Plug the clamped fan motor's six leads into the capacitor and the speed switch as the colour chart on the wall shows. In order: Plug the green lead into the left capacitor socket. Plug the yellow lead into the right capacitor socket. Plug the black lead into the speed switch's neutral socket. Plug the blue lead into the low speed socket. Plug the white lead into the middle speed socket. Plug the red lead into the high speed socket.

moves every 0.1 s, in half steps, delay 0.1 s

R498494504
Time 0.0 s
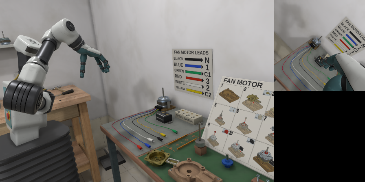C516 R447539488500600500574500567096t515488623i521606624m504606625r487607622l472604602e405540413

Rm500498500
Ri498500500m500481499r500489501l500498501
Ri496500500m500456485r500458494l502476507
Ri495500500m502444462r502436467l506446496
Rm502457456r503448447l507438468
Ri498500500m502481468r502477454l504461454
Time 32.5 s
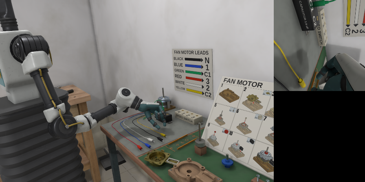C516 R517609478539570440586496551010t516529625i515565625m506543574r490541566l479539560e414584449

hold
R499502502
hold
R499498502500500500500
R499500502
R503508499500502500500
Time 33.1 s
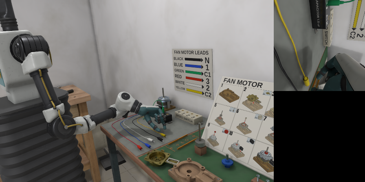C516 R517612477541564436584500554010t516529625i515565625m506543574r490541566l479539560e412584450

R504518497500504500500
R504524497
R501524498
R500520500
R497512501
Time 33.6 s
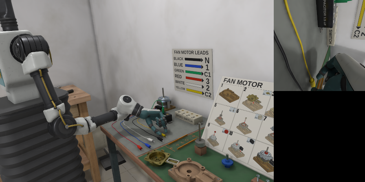C516 R518617477540564435585500552010t516529625i515565625m506543574r490541566l479539560e413584451

R499504502
hold
hold
Rt500506500i500495500
hold
Rt500507500i500495500
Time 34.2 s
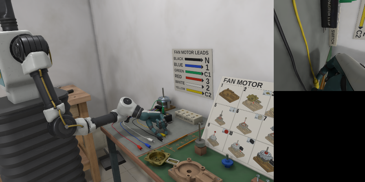C516 R518619477540564435585500552009t514530625i515564626m506543574r490541566l479539560e413584451

Rt501506500i501494500
Rt501506500i501493500
Rt501503499i501496499
Rt501509497i502491497m500500499r500500498l500501499
Rt502515494i503485494m500500497r500500497l501500497
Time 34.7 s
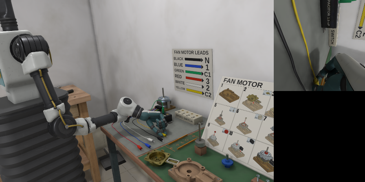C516 R518619477540564435585500552001t515536626i515560627m506544574r490541566l479539560e413584451

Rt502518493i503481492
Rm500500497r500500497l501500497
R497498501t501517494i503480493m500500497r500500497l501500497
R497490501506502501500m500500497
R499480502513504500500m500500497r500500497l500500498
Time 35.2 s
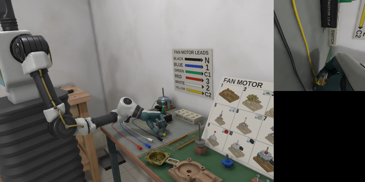C516 R518619477540564435585500552000t515538624i516559626m506544571r491540562l479539556e413584451

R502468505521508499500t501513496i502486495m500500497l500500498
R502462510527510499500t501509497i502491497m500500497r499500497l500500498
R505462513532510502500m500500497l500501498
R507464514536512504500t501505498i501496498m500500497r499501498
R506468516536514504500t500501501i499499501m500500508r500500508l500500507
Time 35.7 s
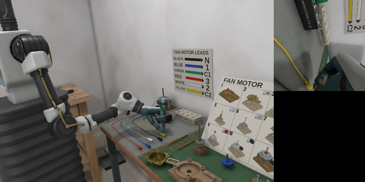C516 R518613478536576446588490546000t515542623i517553624m506544566r490540558l479539553e415583448

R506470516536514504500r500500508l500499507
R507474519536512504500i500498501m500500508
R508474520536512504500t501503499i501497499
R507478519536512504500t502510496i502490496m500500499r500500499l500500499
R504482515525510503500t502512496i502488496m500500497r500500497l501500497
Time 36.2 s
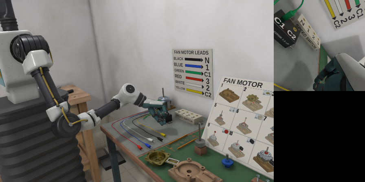C516 R520607484528591470593481530000t515541625i516553626m506544574r490540566l478539559e420581444

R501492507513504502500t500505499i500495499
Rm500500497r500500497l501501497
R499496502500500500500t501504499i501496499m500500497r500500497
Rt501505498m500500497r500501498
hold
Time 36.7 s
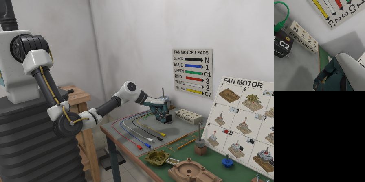C516 R521605486526595480595479524000t514541625i516553626m506544570r490540562l479540556e422580443

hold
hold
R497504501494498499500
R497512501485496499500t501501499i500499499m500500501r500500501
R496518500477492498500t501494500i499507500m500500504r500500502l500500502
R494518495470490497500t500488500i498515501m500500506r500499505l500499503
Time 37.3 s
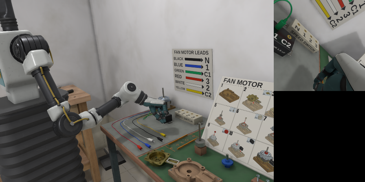C516 R521607485526594476595480526000t515541624i517552626m506544568r490541561l479540555e421581445

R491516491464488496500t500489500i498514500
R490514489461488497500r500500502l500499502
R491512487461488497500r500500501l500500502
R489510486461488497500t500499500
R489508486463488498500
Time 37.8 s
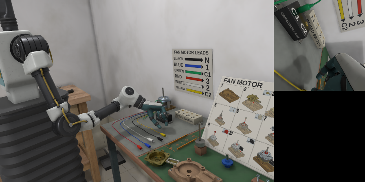C516 R519611482532582452591488540011t515529624i515565626m506544574r490540566l479539559e417583451

R489506486465490499500
R493504488472492498500t500501500
R493502492479494497500
R495500496487496498500
hold
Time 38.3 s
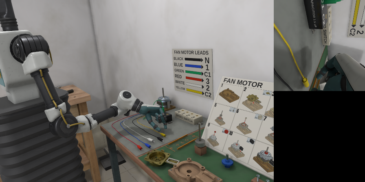C516 R517612478538565435587499550011t515529624i515565626m506544574r490540566l479539560e414584453

hold
hold
R503510499
R504522497
R502528496
R500526500
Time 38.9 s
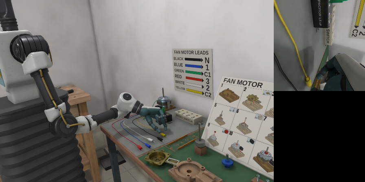C516 R518615477538564433586500550010t515529624i515565626m506544574r490540566l479539560e413584453

R499522502
R499514502
hold
R497504501
Rt501500500
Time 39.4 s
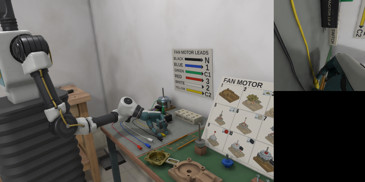C516 R518619477539564433586500550010t514529624i515565625m506544574r490540566l479539560e413584453

hold
Rt501505500i501495500
R498500499
R499498497i501494500
Rt501505500i501493500
Rt500504500i501493499
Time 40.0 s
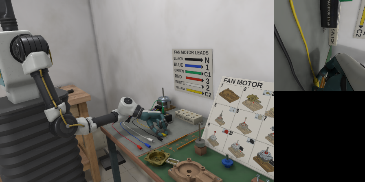C516 R518619477539564434586500550004t515534624i515562626m506544574r490540566l479539560e413584453

Rt500504500i501492499
Rt500503499i501493498
Rt501509497i502487496m500500498r500501498l500500498
Rt502516494i503481493m500500497r500500497l501500497
Rt502517493i503481492m500500497
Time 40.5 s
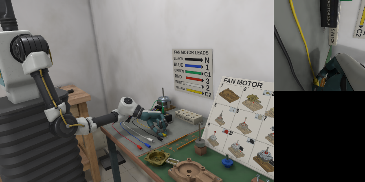C516 R518619477539564434586500550001t515535625i516559626m506544574r490540566l479539560e413584453

R496498500502500501500t502518494i504480493m500500497r500500497l501501497
R497492501506502501500t502517494m500500497r500500497
R498484504513504500500m500500497l500500498
R499478506521508501500i501481492m500500497r500500497l500500498
R502466510529510500500t503515495i499484493m500500497l500500498
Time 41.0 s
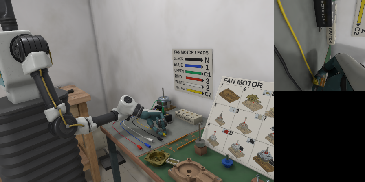C516 R518618477538568437587497549000t514536624i520557627m507544568r491540561l479540555e413584452

R505462513532510502500t504509497i498489495m500500497r500500497l500501498
R505464513534512503500t505507498i500491497m500500497r500501498l500501498
R506468516536512504500t504508498
R505470518537512502500m500501498r499501499l500501499
R507472519536512504500t500510497r499501499
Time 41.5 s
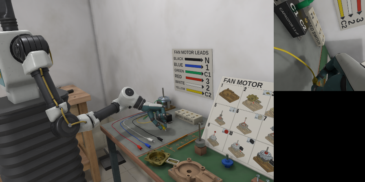C516 R519610481531585457592486537001t517535625i516558626m507544564r491541558l479541552e417583448

R507474519536512504500
R507476519536514504500
R507478519534514503500
R508478521536512504500
R508482521535512506500
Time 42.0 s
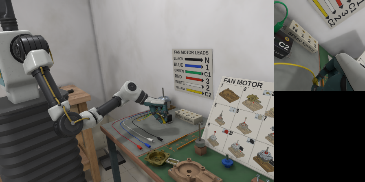C516 R521606486525595480595480522001t516535624i516558626m507545563r490542557l478541552e422580444

R506482520535512506500
R508484521536512504500
R507486523536512504500
R507488523535512506500
R506486525537512506500
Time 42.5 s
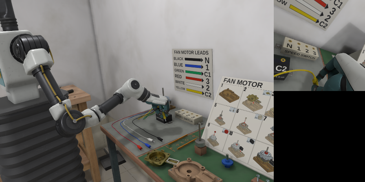C516 R523602493520597512598480503001t516535624i516558626m507545563r490542557l478541552e426578440

R508488526535512506500
R508490526535512506500
R509492528535514506500
R508494530537514506500
R507498532537512506500
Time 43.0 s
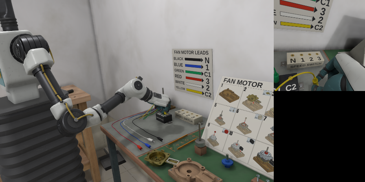C516 R526600501517590540598487486001t516535624i516558626m507545563r490542557l478541552e428577439

R509500533532512506500
R511502534530512507500
R509504533523510507500
R505508527517506506500
R503504517
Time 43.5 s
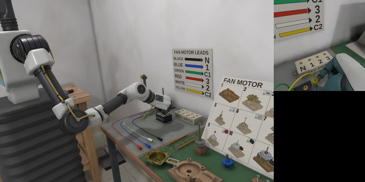C516 R528601510517578560597498475001t516535624i516558626m507545563r490542557l478541552e428578444

hold
hold
Rt499509497r500501500
R496496503
R501498512499500497500
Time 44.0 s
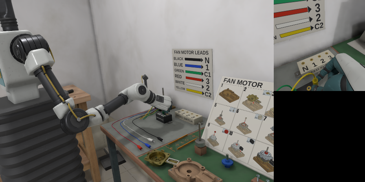C516 R529601511517577562597500474001t516535624i516558626m507545563r490542557l478541552e428578446

R502500523
R505504527498502495500
R503510526498502495500
R502512519
R500510509
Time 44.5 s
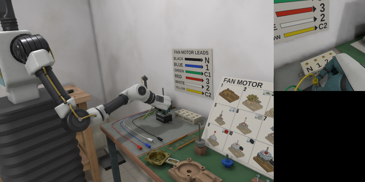C516 R530603516520577561596497473001t515535624i516558626m507545563r490542557l478541552e427580452

R498510504
R497510501
hold
R498500499
hold
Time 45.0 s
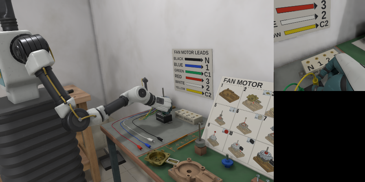C516 R530606517520577561596496473001t515535624i516558626m507545563r490542557l478541552e427581454

hold
R500506500t502512496i502488496
R500512500t502516495i503484494r500501499
R499514502t502518494i503482493
R499510502t501520493i503479492l500500499
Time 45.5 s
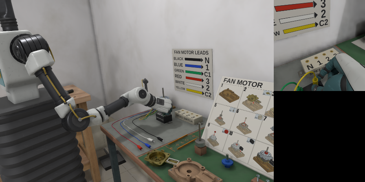C516 R530607517520577561596496473001t517536624i517558626m507545563r490543557l478541552e427581454

Rt501522491i503478490
R499506502t500522491
hold
Rt500521492
Rt500516495i503483494
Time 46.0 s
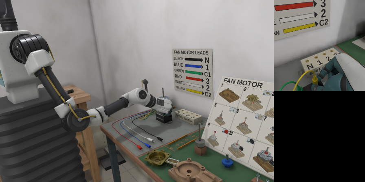C516 R530607517520576561596496473000t517536624i516557626m507545563r490543556l478541551e427581455

R499504502t500505498i501494498
R499500502499500502500t500499500i500501500
R498486504500500504500t500497500i500503500
R499468506t499496500i499505500
R499462506501498503500t500497500
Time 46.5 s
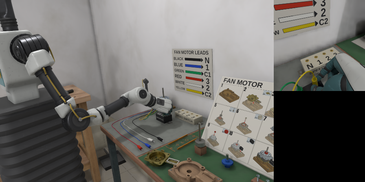C516 R530607517519577561596498473003t517534624i516559626m507545563r490543556l478541551e427580454

R496472503501498503500t500498500m500500501r500499501l500500501
R497482501501500503500t499499500m500498504r500498503l500499503
Rm500499504r500497505
Rt498500500m500499507r500498506l501498506
Rm500500505r500500504l501500504
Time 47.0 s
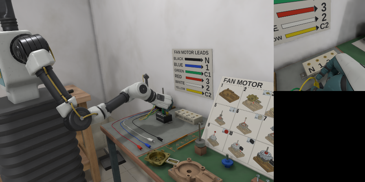C516 R530602517517577562596500474007t516531624i515563626m507544567r490541560l478540554e429580454

Rt499504500i501493499m499500507r500500505l501499505
R501496503
Rt500504500i501493500
R501498503t500504500i501495500
Rt500504500i501495500
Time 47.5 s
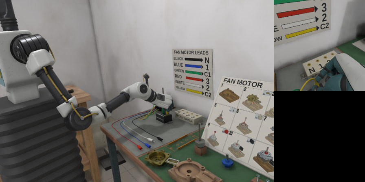C516 R531602517517577562596500474000t515535624i516557626m506544574r490540566l479539559e429579454

Rt500504500i501495499
Rt500502499
Rt501507497i501493497m501500498r500500498l500500499
Rt501512496i502487496m501500497r500500497l501500497
R496498500t501513496i502487495
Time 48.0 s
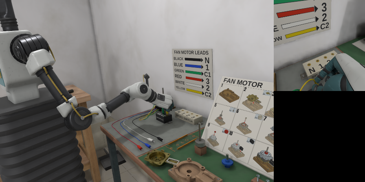C516 R531602518517577562596500474000t515537624i517554625m506544574r490540565l479539559e429579454

R496502500m500500497r500500497
R496512500m500500497r500500497l501500497
R496524500m500500497
R496530498m500500497r500500497
R496530498t500512496i501489496m500500497r500501497l500500498
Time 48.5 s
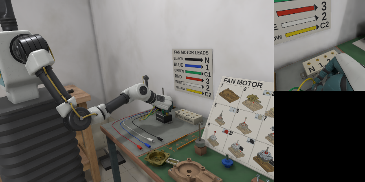C516 R530603517518576562596499474000t517537624i517552625m507544569r490540561l480539554e429580454

R496530498t498508498i500493498m500500497l500501499
R497528496
R498522499
Rm500500501r499501501l500501501
hold
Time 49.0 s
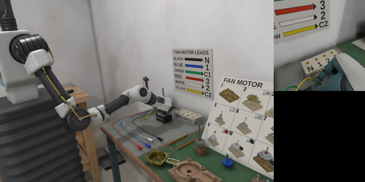C516 R530604516518576563596499474000t517537625i517552625m507544566r490541558l479540553e428580453

R496520505
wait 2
R498508504t499506498i501495498
R499494502t499502499i500498499
R498488495493498501500t500499500i500501500
R493484486487496498500t501497500i500503500
R488478474478492494500t501494500i499506500
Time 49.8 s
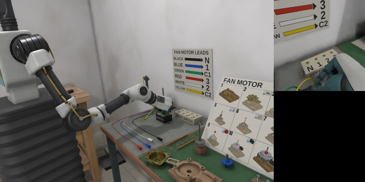C516 R530604516517577561597499474000t516537624i517552625m507544567r490542559l479541554e429580453

R482476463473490492500t499493500i498511500m500500503r500500502l500500502
R480478457469488492500t498495500m500500502r500500503l500500503
R479484455467488491500i499507500m500500502r500501503
R481486456465488490500m500500502r500500502
R481490456465488490500i500501500r500500502l500500502
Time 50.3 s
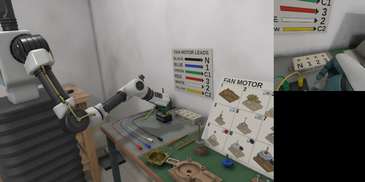C516 R527600506518589543598488484009t516530625i515563625m507544569r490542562l478541557e428578445

R480492457465488490500t499500500m500500502
R479494459464488492500m499500502l500499501
R481496460464488492500m499500502r500499501
R482498463463486494500m500500502l501499501
R482502463465488494500m500500502r500499501
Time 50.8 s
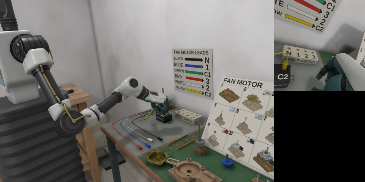C516 R522599493522596515597477500010t515529625i515564625m506544572r490542564l478540558e425577438

R483502465464488496500m500500502r500499501
R482504467464488496500
R483506470464488496500
R483508470463488498500
R485510471463488498500
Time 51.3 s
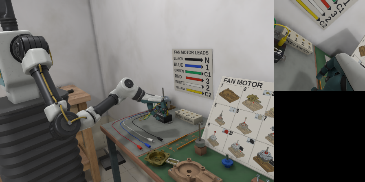C516 R518600483526596487595477519009t515529625i515564625m506543574r490540566l479539559e422577434

R484510473463488498500
R485514475462490500500
R486516478462490500500
R488518479462488500500
R487522481463488498500
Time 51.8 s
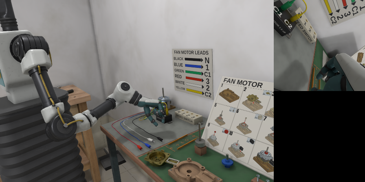C516 R515603474529587460593485535009t515529625i515564625m506543574r490540566l479539559e418579436

R489524481463488498500
R491528487465490499500
R493526492468490498500
R495524496474492499500
R496520498483494499500
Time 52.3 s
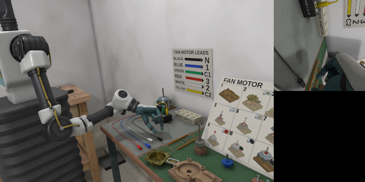C516 R513610469535570438588497547009t515529625i515564625m506543574r490540566l479539559e411582440

R497510501490496498500
hold
R499498502500500500500
hold
hold
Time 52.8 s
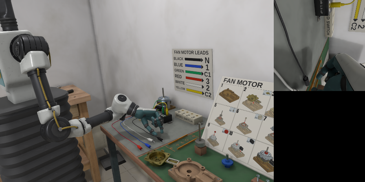C516 R512612469538564433587500550009t515529625i515564625m506543574r490540566l479539559e410583442

hold
hold
hold
R498496504
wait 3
R503510499
R504522495500502500500
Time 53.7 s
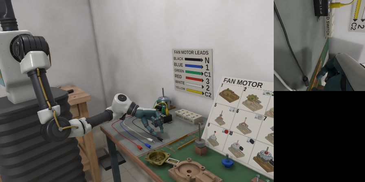C516 R512612469538564434587500550009t515529625i515564625m506543574r490540566l479539559e410583442

R504528495
R501524498
R500518500
R500512500
hold
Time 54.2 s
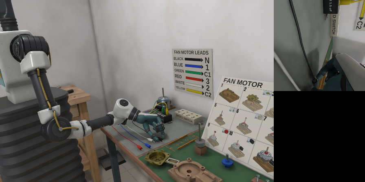C516 R513619468537564433587500549009t515529625i515564625m506543574r490540566l479539559e410583443

R499500502
hold
Rt501500500
Rt501506500i500495500
hold
Ri501495500
Rt501506500i501493500
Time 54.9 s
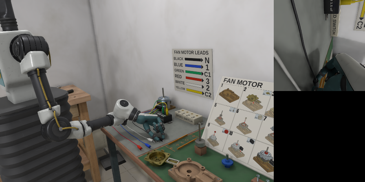C516 R513619468538564433587500549005t514533625i515563626m506543574r490540566l479539559e410583443

Rt500505500i501493500
Rt500506499i501492499
Ri501492497
Rt502511496i503486495m500500497r500500498l500500498
Rt502517493i503480492r500500497
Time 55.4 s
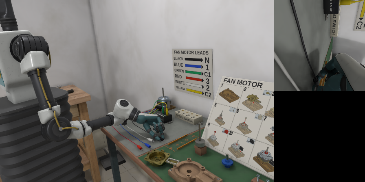C516 R513619468538564433587499549001t514536625i515560627m506544574r490540566l479539559e410583443

Ri504480492m500500497l501500497
Rt502517493i504479492m500500497r500500497
Rt502517494m500500497r500500497l501501498
Rm500500497l500500498
R496494503506502501500m500500497r500500497l500500498
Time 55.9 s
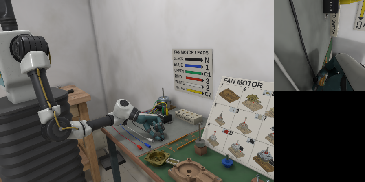C516 R514619468538564433587499549000t515538624i517559626m506544569r490540561l479540556e410583443

R500484504513504502500
R506472510521506501500m500500497r500501497l500501498
R515464516529508500500t502513496i500485495m500500497l500501498
R520462523533512500500t502509498i499490497r500501498l500501498
R523464526534512503500m500501498r500501499
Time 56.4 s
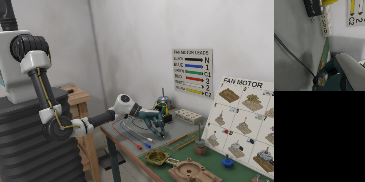C516 R515614470535575443590492544000t515536625i516559626m506544565r490541558l478541552e412582441

R525468532536512504500t502510497r500501499l500501499
R527472531536512504500r500502499
R528474533534512503500
R530474534536512504500
R530478534536512504500
